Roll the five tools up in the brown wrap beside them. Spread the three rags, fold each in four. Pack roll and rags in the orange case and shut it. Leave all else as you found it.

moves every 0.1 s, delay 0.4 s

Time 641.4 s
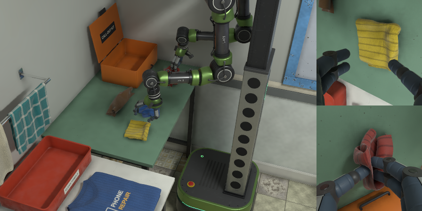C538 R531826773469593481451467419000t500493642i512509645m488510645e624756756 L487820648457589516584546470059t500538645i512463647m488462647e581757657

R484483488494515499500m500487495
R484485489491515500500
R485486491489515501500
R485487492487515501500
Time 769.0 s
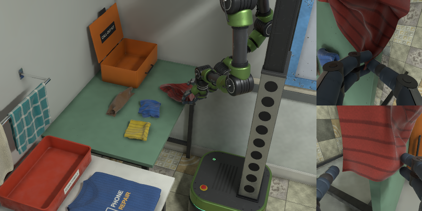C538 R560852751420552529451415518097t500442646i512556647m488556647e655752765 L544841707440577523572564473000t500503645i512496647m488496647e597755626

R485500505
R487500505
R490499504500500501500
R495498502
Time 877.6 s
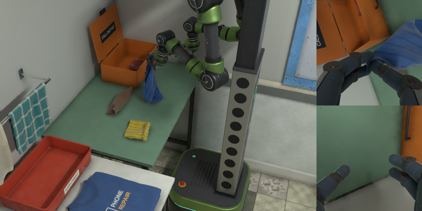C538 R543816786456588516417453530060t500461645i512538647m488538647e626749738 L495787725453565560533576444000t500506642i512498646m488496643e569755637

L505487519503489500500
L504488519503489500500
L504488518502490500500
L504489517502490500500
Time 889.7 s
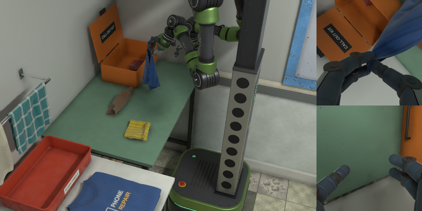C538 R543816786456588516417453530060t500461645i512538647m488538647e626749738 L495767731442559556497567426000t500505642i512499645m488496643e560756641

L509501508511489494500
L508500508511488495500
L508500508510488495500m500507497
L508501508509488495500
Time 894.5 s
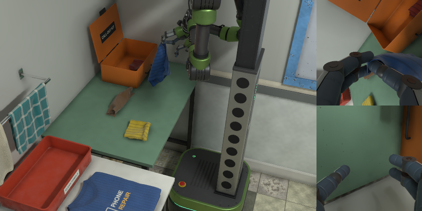C538 R543816786456588516417453530060t500461645i512538647m488538647e627749738 L513769751416553512553577534000t500505642i512498646m488497643e554758658

L503498502512497486500
L503499502512497486500
L502499502513497486500
L502499501513497485500
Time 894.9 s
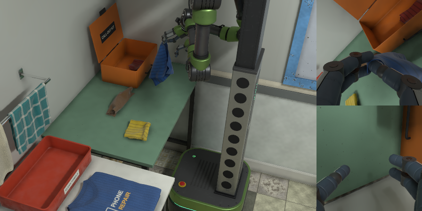C538 R543816786456588516417453530060t500461645i512538647m488538647e626749738 L515769752424563516562561549000t500505642i512498646m488497643e554758656

L502499501513497484500
L502499501513497484500
L502499501513496484500
L502499501513496484500
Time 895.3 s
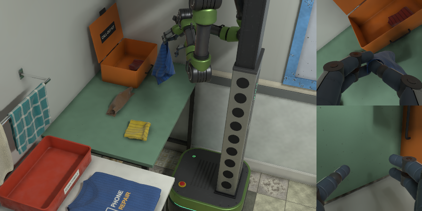C538 R543816786456588516417453530060t500461645i512538647m488538647e627749738 L516769753434572523569544558000t500505642i512498646m488497643e554758654

L502499501513496484500
L501499501512496484500
L501499501512496484500
L501500501512496484500
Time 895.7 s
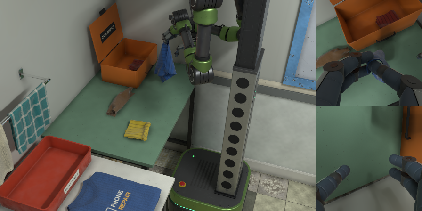C538 R543816786456588516417453530060t500461645i512538647m488538647e627749738 L516769754448579532572520566000t500505642i512498646m488497643e555758650

L502500500512496485500
L501500500511495485500
L501500500511495485500
L501500500510494485500
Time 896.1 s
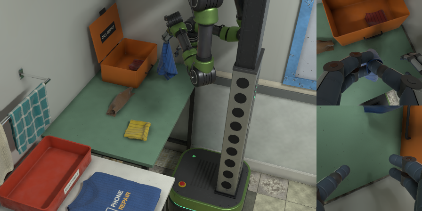C538 R543816786456588516417453530060t500461645i512538647m488538647e626749738 L517768755463583542571496571000t500505642i512498646m488496643e557757647

L501500501510494486500
L502500501509494486500
L501500500508494487500
L501500500507495489500
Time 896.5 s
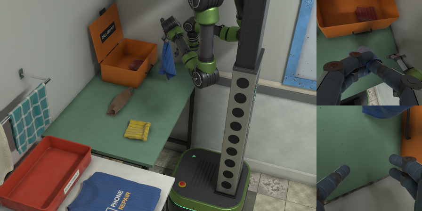C538 R543816786456588516417453530060t500461645i512538647m488538647e626749738 L518769755476582552563473573000t500505642i512498646m488496643e560757644

L501500500505497493500
hold
hold
hold
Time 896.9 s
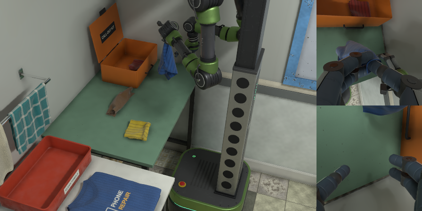C538 R543816786456588516417453530060t500461645i512538647m488538647e626749738 L518769756487579559550454573000t500505642i512498646m488496643e563756641

hold
hold
hold
hold
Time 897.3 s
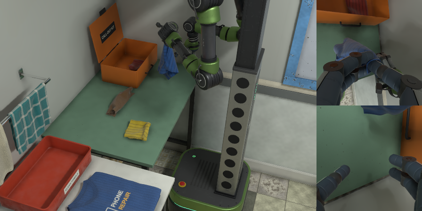C538 R543816786456588516417453530060t500461645i512538647m488538647e627749738 L519769756488578561548451572000t500505642i512498646m488496643e564756641

hold
hold
hold
hold
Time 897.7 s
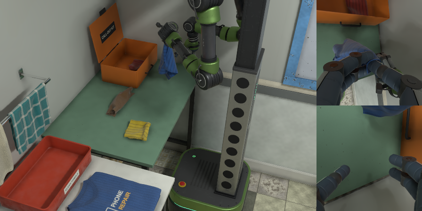C538 R543816786456588516417453530060t500461645i512538647m488538647e626749738 L519769756488578561548451572000t500505642i512498646m488496643e564756641

hold
hold
hold
hold
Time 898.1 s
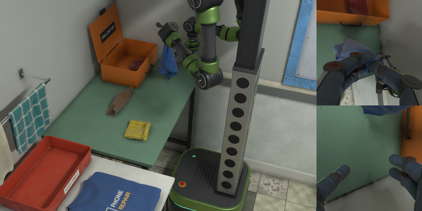C538 R543816786456588516417453530060t500461645i512538647m488538647e626749738 L519769756488578561548451572000t500505642i512498646m488496643e564756641

hold
hold
hold
hold
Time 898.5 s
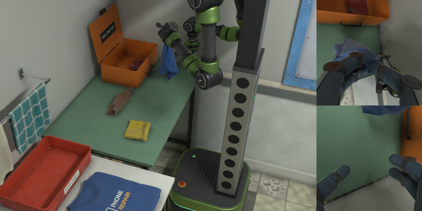C538 R543816786456588516417453530060t500461645i512538647m488538647e626749738 L519769756488578561548451572000t500505642i512498646m488496643e564756641

hold
hold
hold
hold
L500497499
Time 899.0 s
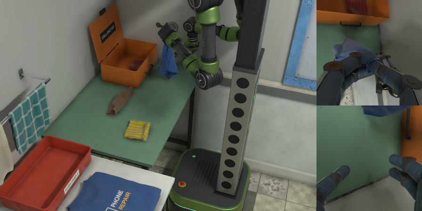C538 R543816786456588516417453530060t500461645i512538647m488538647e626749738 L519769756488578561548451572000t500505642i512498646m488496643e564756641

L500494499
L500491500
L501490500
L501490500
L501490499
L500489499
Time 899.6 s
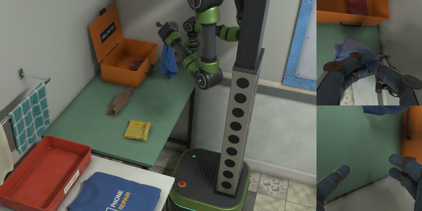C538 R543816786456588516417453530060t500461645i512538647m488538647e627749738 L519768756488579561548451573000t500505642i512498646m488496643e564756641

L500489500
L500489500
L501489500
L501490500
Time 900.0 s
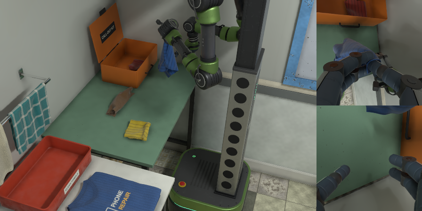C538 R543816786456588516417453530060t500461645i512538647m488538647e626749738 L519764756488579561548451572000t500505642i512498646m488496643e563756642

L501492500
L500495499
hold
hold
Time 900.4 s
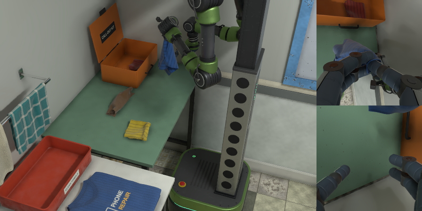C538 R543816786456588516417453530060t500461645i512538647m488538647e627749738 L519760756488578561548451573000t500505642i512498646m488496643e562757643

hold
hold
hold
hold
hold
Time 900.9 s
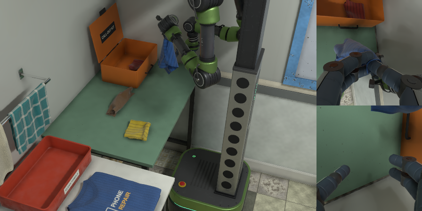C538 R543816786456588516417453530060t500461645i512538647m488538647e627749738 L518759756488578561548451572000t500505642i512498646m488496643e562757644

hold
L500500497497502504500
L499500494495504509500
L498500492493506512500
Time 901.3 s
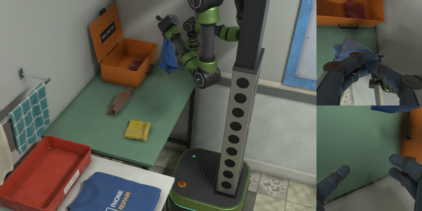C538 R543816786456588516417453530060t500461645i512538647m488538647e626749738 L518759756488578561548451572000t500505642i512498646m488496643e562757644

L498500492492506514500
L498500492491506514500
L498500491490506515500
L497500490490506515500
